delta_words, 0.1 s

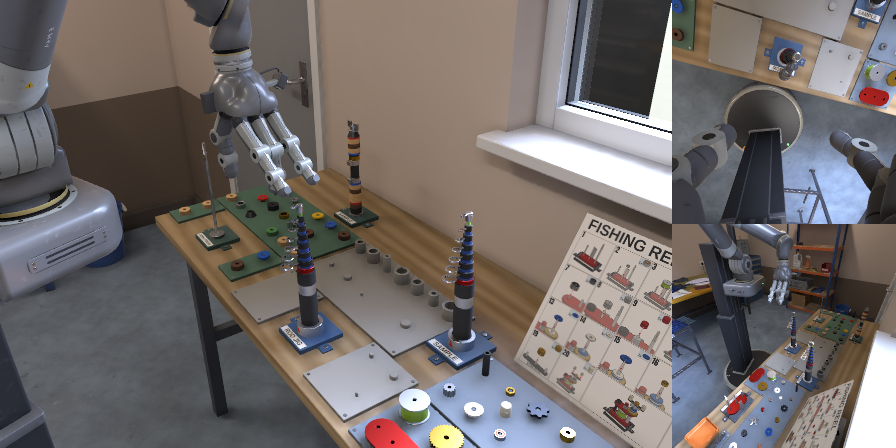R -160 398 957, 5 100 -3, 69 -6 -72, 99, tips 0 -63 176, 30 122 160, 0 60 178, -30 125 157. Base. Camera 763, -2 46 89, 100 4 0

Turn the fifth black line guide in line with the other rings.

R left 18 up 4 near 11 tipleft 1 open 1t500500500i500504496m500500500r500500500 B500500500
